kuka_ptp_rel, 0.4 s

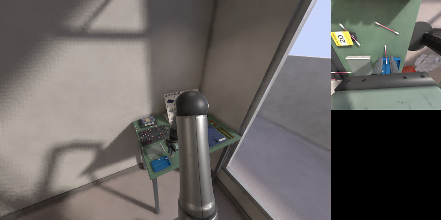R joints 20 29 -2 118 16 39 49, 453 -127 51, -1 17 -99, -99 -11 0, 18. Torso joints 535. Base. Camera 14 113 719, 77 -35 -53, -41 -91 0

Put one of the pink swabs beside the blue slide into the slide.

PTP_REL {A1 0.35, A2 3.92, A3 0.75, A4 0.49, A5 1.40, A6 -4.40, A7 -1.10}
GRIP(14.8)
